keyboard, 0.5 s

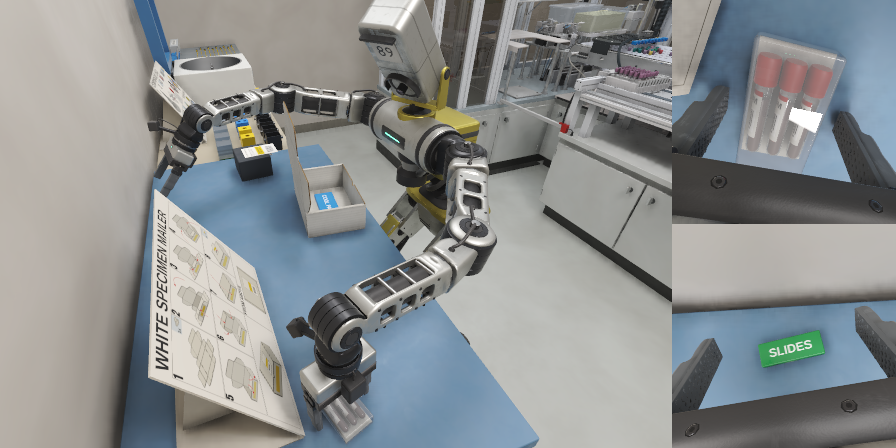R -499 498 893, -59 74 -32, -47 0 88, 110. L -9 602 319, 0 100 0, 79 0 61, 86. Base. Camera 1399, -2 59 81, 100 3 0

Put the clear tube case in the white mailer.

L> f3 x40
